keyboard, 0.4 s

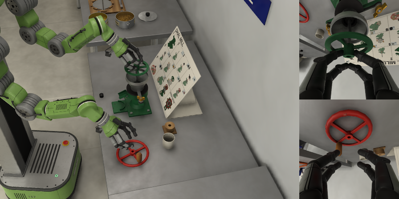R -73 1193 926, 69 71 -15, 21 0 98, 43, tips 18 -30 146, 18 30 147, -18 29 146, -18 -29 147. L -42 1006 1237, 69 71 -12, 17 -1 99, 20, tips 19 17 147, 18 -19 147, -18 -7 143, -18 4 143. Base. Camera 1290, 1 71 70, 100 -1 0

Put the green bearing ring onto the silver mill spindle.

L> d1 f25 x15
